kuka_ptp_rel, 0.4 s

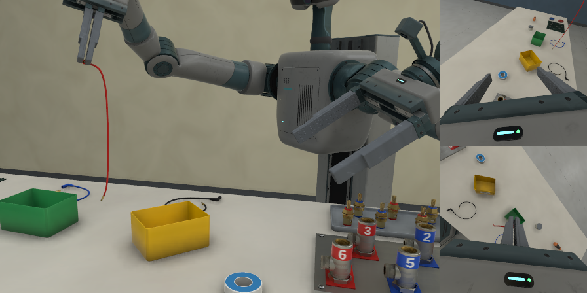R joints 97 -2 -43 57 -110 102 -36, 743 96 340, 26 42 -87, 96 -5 27, 4. L joints -33 65 68 128 -85 72 11, 461 508 197, 76 -31 -57, -23 -95 21, 128. Torso joints 611. Camera 832 947 318, -42 -89 -20, -91 42 1

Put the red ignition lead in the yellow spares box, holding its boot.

R: PTP_REL {A1 5.88, A2 -4.84, A3 -0.62, A4 -3.29, A5 -0.49, A6 -1.58, A7 -2.68}
R: GRIP(0.0)
L: PTP_REL {A1 0.01, A2 0.15, A3 -0.02, A4 0.01, A5 -0.02, A6 -0.01, A7 0.14}
